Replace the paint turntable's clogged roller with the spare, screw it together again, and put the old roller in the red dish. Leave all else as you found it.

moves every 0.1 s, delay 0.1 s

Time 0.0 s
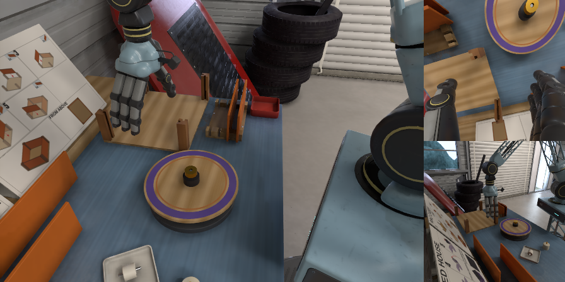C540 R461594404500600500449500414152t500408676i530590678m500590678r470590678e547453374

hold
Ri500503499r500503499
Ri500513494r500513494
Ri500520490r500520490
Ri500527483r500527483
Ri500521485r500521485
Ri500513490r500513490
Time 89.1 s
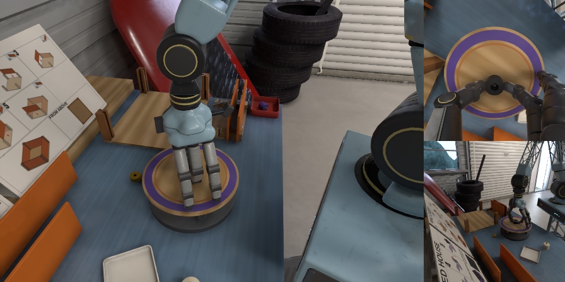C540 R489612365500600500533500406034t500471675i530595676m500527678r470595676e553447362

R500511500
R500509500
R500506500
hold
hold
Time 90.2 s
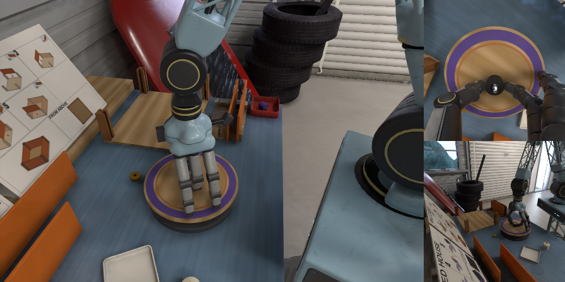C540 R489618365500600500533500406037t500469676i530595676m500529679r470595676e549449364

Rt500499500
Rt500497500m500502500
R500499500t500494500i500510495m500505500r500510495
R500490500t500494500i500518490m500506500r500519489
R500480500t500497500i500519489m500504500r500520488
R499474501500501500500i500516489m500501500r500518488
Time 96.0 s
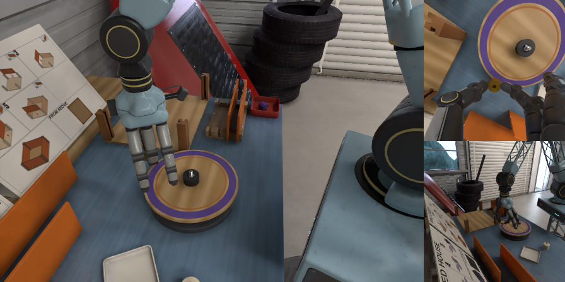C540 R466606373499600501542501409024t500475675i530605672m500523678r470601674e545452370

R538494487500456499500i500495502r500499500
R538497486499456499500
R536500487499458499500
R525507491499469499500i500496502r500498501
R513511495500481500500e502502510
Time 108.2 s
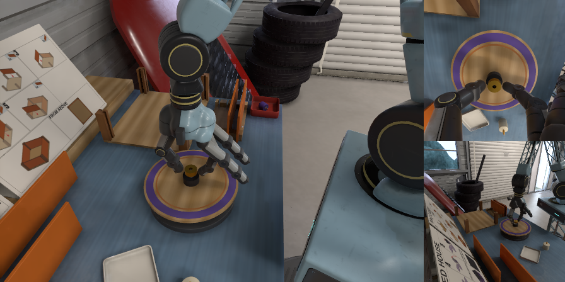C540 R489611365500600500599500484032t500471676i530624657m500526678r470625657e557449371

Rt500506500m500495500
Rt500502499m500497499
Rt500504498i500497503m500492497r500497503
Rt500507497i500493506m500487495r500493506
Rt500509497i500493506m500486495r500493506
R500499500500511501500i500492506r500492506
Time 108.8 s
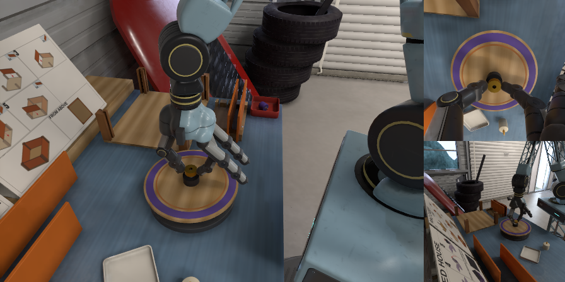C540 R489611365500600500599500483026t500474676i530622660m500523678r470622659e557449371

R500499500500531501500i500492506r500492506
R500499500500545500500i500492506r500492506
R500500500499550500500i500492505r500492505
R500500500500550500500i500492505r500492505
R500499500500550500500i500492505r500492505
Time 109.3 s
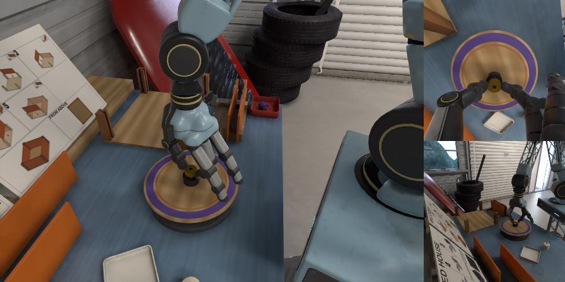C540 R489611365500600500575500434025t500475676i530610669m500523678r470610668e556447366

R500499500500549500500i500492505r500492505
R500499500500549500500i500494503r500493504
R500500500500549500500
R500500500500549500500
R500499500500549500500i500497501r500498501
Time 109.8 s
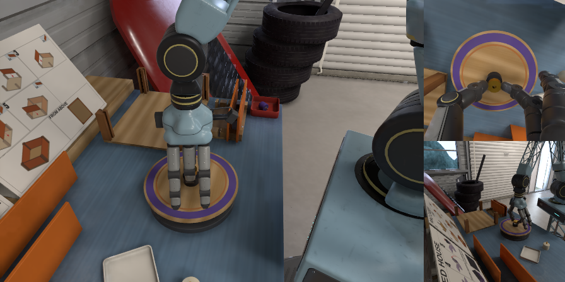C540 R489611365500600500496500400025t500475676i530599675m500523678r470599675e554446358

R500499500500549500500
R500500501500549500500
R500500501500548500500i500498501
R500499501500547500500
R500499500500547500500
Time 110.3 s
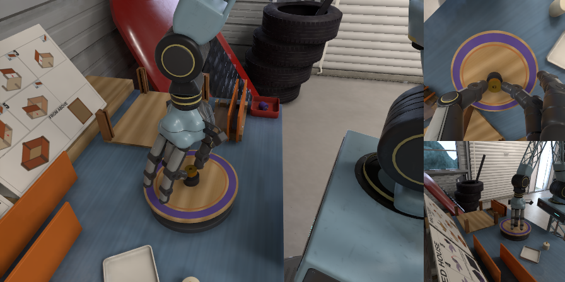C540 R489612365500600500420500439024t500475676i530596676m500523678r470597676e552446353

R500500500500547500500
R500500501500548500500
R500500500500548500500
R500500500500547500500
R500500501500547500500
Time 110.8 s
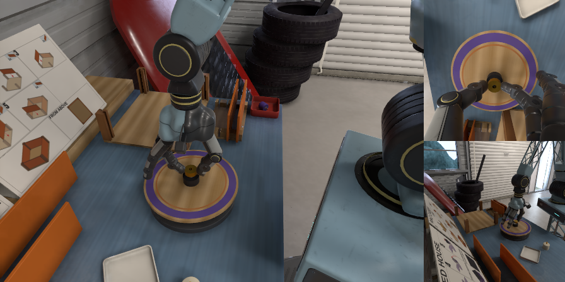C540 R489612365500600500402500521024t500475676i530595677m500523678r470597676e550445348

R500500501500547500500
R500500500500547500500
R500500500500547500500
R500500500500547500500
R500500500500547500500
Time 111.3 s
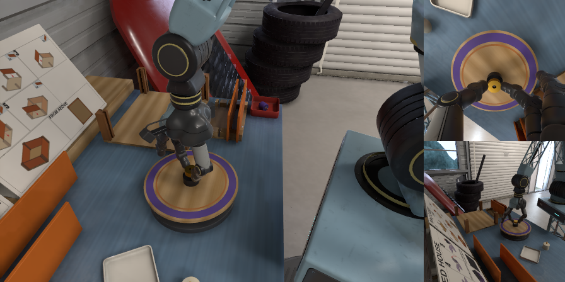C540 R489612365500600500451500587024t500475676i530594677m500522678r470597676e549445344

R500500500500547500500
R500500500500548500500
R500500500500548500500
R500500500500547500500
R500500500500547500500
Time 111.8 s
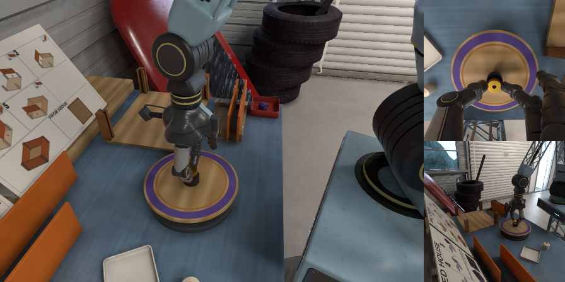C540 R489612365500600500534500594024t500475676i530594677m500523678r470597676e548446340

R500500500500547500500
R500500500500547500500
R500500500500548500500
R500500500500549500500
R500500500500549500500
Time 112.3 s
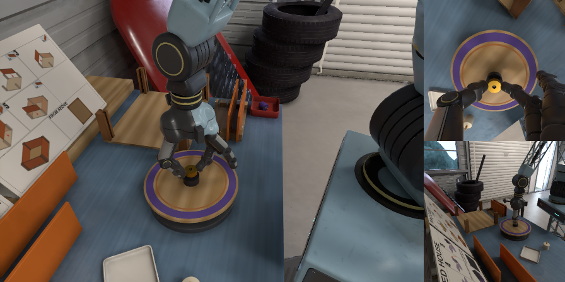C540 R489612365500600500593500536024t500475676i530594677m500523678r470597676e546446334

R500500500500549500500
R500500500500547499500
R500500500500531499500
R500500500500513500500
hold
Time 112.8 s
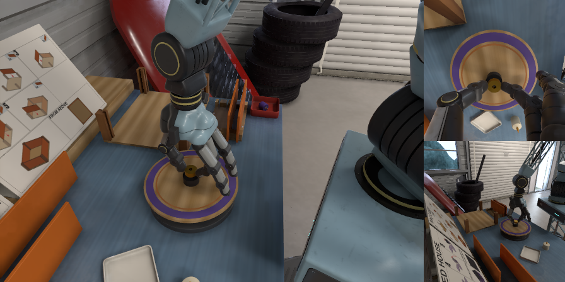C540 R489612365500600500591500459024t500475676i530594677m500523678r470597676e544447328

hold
Rt500507498m500490497
R500500500500501500500t500503499m500496499e498501495
Rt500499500m500501500
hold
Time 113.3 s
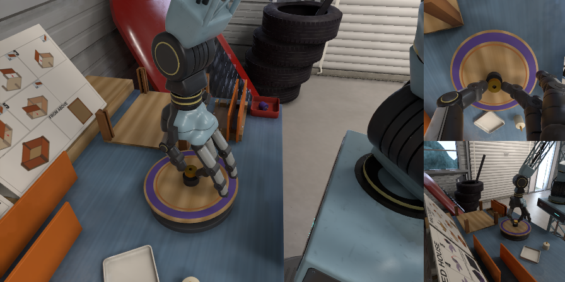C540 R489612365500600500590500456025t500475676i530594677m500523678r470597676e544447328

R501500501500497500500t500499500
R501500501500490500500t500499500m500501500
R500500500500475500500t500497500m500502500
R500500500500460500500t500496500m500504500
R500500500500452500500m500503500
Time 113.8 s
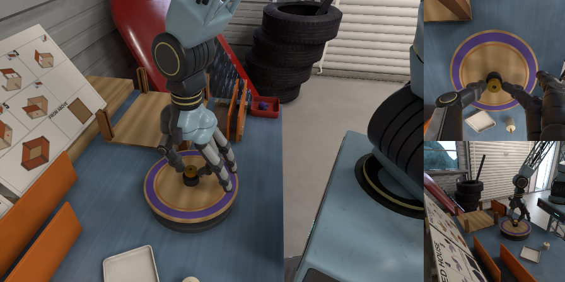C540 R489612365500600500598500479031t500472676i530594677m500526678r470597676e544447329

R500500500500451500500i500514493r500512493
R500500500500451500500i500519489r500520488
R500500500500451500500i500522486r500520487
R500500500500451501500i500515489r500513491
R500499500500451501500i500511491r500506495
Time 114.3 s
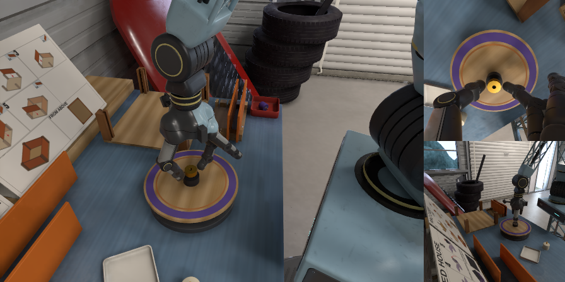C540 R489612365500600500578500563036t500469676i530616664m500528678r470617664e546446335

R501499500500451500500r500505496
R500500500500452500500i500504497r500505496
R500500500500453500500i500502498
R500500500500453500500
R500500500500453500500
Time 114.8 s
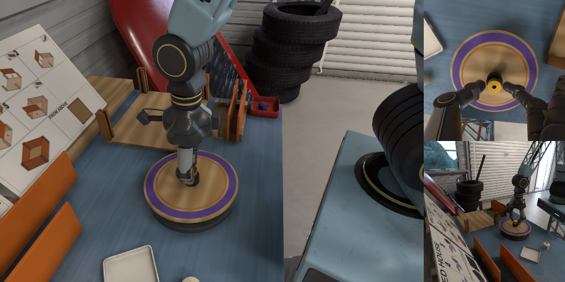C540 R489612365500600500502500600036t500469676i530624658m500528678r470624658e548446340

R500500500500454500500
R500500501500454500500i500503497
R501499500500453500500i500503497
R500500500500453500500i500506495
R500500500500453500500
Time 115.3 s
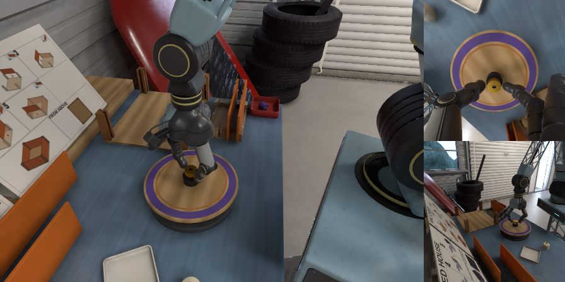C540 R489612365500600500426500568036t500469676i530618663m500528678r470624657e549445344

R500500500500454500500i500505496
R500500500500454500500i500503497
R501500500500453499500
R500500501500452499500
R500500501500452500500
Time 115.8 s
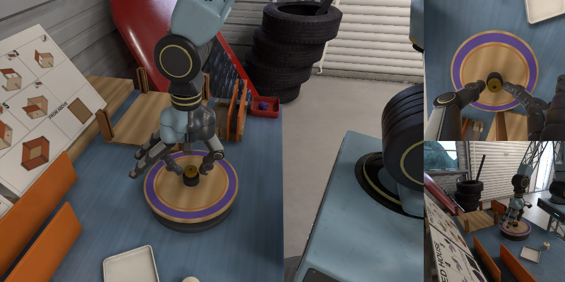C540 R489612365500600500401500489036t500469676i530624657m500528678r470624657e551445349

R500500500500452500500
R500500500500451500500
R500500500500451500500
R500500501500452500500
R500499500500452500500
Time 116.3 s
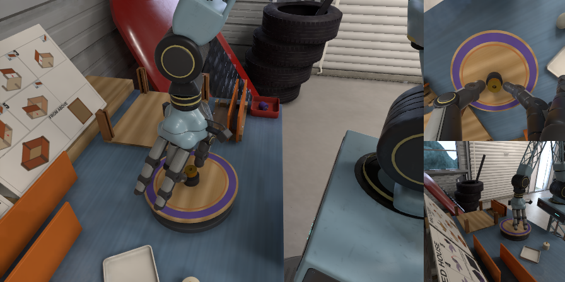C540 R489612365500600500445500417036t500469676i530625657m500528678r470624657e552446354

R500500500500451500500
R500500500500451500500
R501500500500451500500
R500500500500451500500
R500500500500451500500
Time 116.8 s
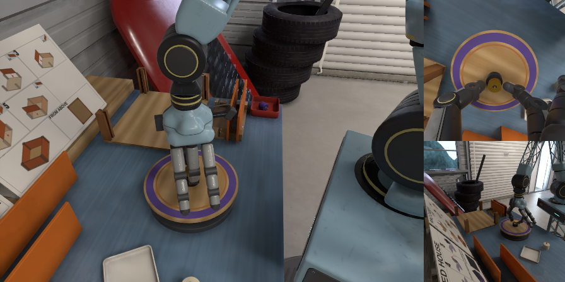C540 R489612365500600500530500404036t500469676i530625657m500528678r470624657e554446360

R500500500500451500500
R500500500500450500500
R500500500500449500500
R500500500500451500500
R500500500500468500500
